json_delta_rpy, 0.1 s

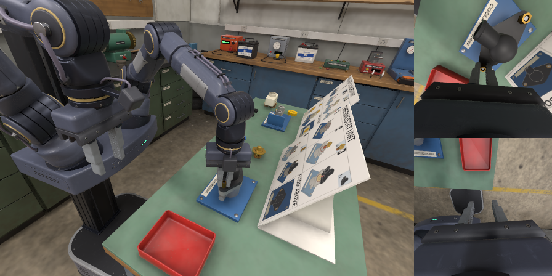R 372 -272 244, 0 0 -100, 0 -100 0, 40. L 564 -88 95, 0 0 -100, 92 40 0, 12. Camera 642 -484 493, -27 80 -54, 93 36 6

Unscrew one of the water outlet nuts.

{"left": {"rotation": {"roll": 0.1, "pitch": 0.0, "yaw": 1.2}, "grip": 0.25}}
